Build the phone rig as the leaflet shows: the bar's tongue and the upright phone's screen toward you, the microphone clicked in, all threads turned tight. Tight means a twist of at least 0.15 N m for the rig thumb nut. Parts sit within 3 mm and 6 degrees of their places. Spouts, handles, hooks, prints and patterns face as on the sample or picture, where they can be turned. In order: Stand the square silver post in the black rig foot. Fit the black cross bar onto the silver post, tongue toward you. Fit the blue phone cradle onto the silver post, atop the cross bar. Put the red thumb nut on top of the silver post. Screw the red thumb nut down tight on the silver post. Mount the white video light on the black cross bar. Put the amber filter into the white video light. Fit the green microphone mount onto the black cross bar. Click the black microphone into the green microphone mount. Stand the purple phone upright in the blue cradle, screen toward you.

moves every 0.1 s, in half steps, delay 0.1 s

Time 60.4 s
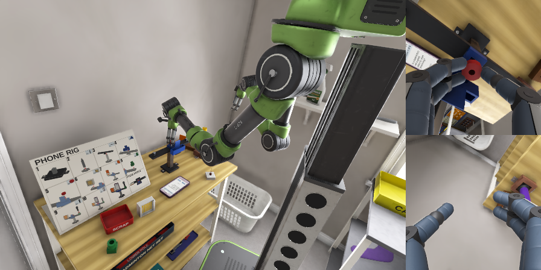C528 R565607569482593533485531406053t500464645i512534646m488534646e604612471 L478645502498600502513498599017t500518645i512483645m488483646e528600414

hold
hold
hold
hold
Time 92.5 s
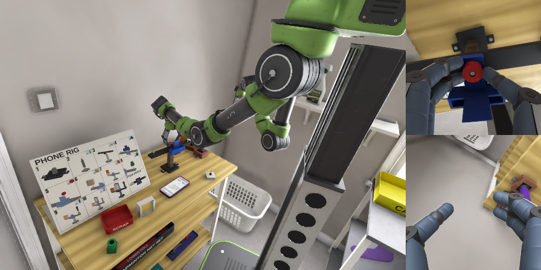C528 R565607569482593533485531406053t500464645i512534646m488534646e604612471 L477649502500600500585500553023t500520645i512478648m488481647e517589424

L499498494500452500500
L499500496500446500500m500498500
L502500498500444500500i500501499m500497500
L504500499502448500500t500501500
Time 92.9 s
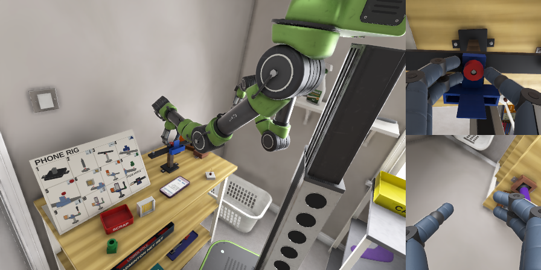C528 R565607569482593533485531406053t500464645i512534646m488534646e604612471 L477648501500600500568500574029t500523645i512474648m488479646e520593420

L504498501502452500500i500502499
L502498502502466500500
Lt500501501
L502498498500492500500
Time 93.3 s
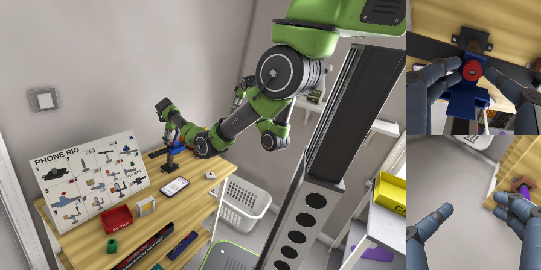C528 R565607569482593533485531406053t500464645i512534646m488534646e604612471 L477648502500600501548499588030t500524645i512476647m488477646e523596418

hold
hold
hold
L502500498t500495500i500505500m500503501
L502502498498502500500t500489500i500512500m500511501
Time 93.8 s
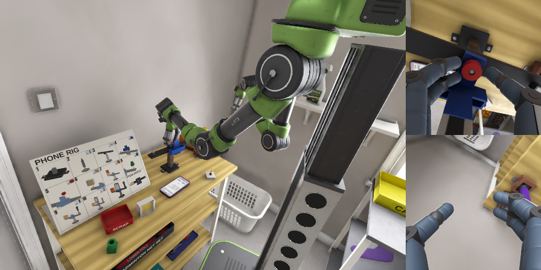C528 R565607569482593533485531406053t500464645i512534646m488534646e604612471 L477648502500600501546499589031t500525646i512476647m488477646e523596418

Lt500492497i500506498m500506498
Lt500499500i500501500m500503500
L501500496500504500500t500490496i500508497m500507497
L501500496500508500500t500479491i500517494m500516494
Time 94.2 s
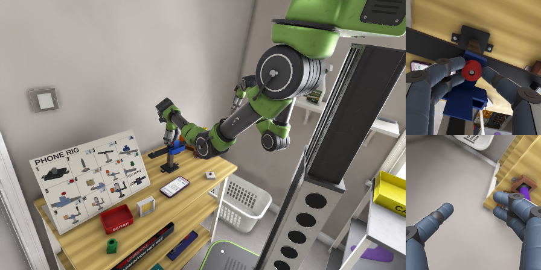C528 R565607569482593533485531406053t500464645i512534646m488534646e604612471 L477649502500600500547500588021t500519645i512481647m488482647e523596418

L501500496500514500500t500469484i500525490m500524490
L502498498500522500500t500470484i500526489m500525489
L502498498500530500500
L502498498500538500500t500472485
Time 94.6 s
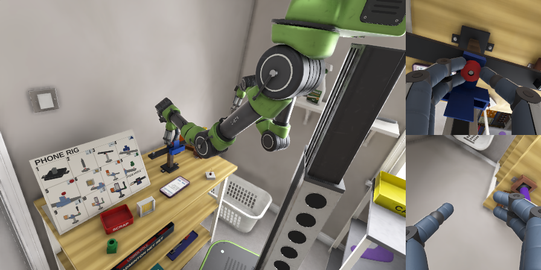C528 R565607569482593533485531406053t500464645i512534646m488534646e604612471 L477649502500600500554500584016t500516644i512482646m488483646e521595419

L502498498500542500500
L501498496500544500500
L501498496502544500500
L499498496502544500500
